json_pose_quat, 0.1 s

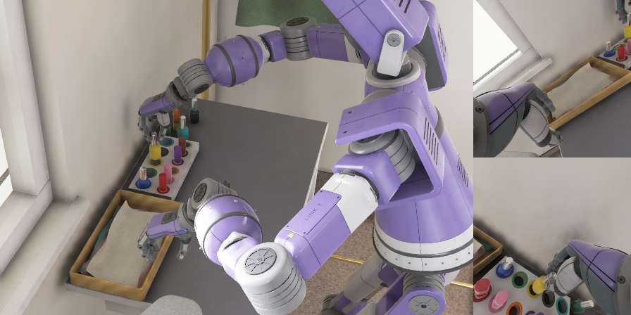R 605 -167 115, -1 0 -100, 100 0 -1, 7, tips 15 35 124, 23 58 125, 6 56 125, -10 43 56. L 441 215 118, 1 0 -100, -100 0 -1, 42, tips 15 -18 124, 21 -75 125, 4 -75 125, -12 -76 122. Base. Camera 66 1254 1281, 17 -76 -63, -97 -25 4
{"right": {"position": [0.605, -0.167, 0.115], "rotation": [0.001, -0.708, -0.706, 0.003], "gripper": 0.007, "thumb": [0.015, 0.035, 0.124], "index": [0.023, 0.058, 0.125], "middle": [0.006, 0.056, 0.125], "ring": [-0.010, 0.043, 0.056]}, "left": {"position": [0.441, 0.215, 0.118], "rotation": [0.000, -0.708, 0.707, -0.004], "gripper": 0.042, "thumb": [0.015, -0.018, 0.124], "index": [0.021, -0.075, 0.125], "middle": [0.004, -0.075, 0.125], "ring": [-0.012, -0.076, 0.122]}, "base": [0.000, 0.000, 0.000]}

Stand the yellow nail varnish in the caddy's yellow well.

{"right": {"position": [0.606, -0.167, 0.104], "rotation": [0.000, -0.708, -0.706, 0.001], "gripper": 0.000, "thumb": [0.014, 0.045, 0.121], "index": [0.022, 0.051, 0.123], "middle": [0.006, 0.052, 0.123]}, "left": {"thumb": [0.015, -0.018, 0.125], "index": [0.021, -0.075, 0.126], "ring": [-0.012, -0.075, 0.122]}}
